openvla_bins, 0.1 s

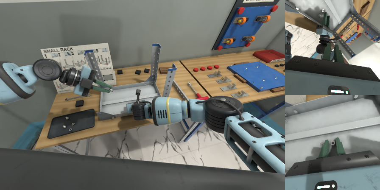R -50 57 690, -18 -8 98, 97 -20 16, 22. L -158 -29 480, 74 27 61, 41 -91 -10, 12. Base. Head 5 49. Camera 575, 0 -66 -75

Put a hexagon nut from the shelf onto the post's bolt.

128 128 128 128 128 128 0 128 128 128 128 128 128 0 128 128 128 128 128
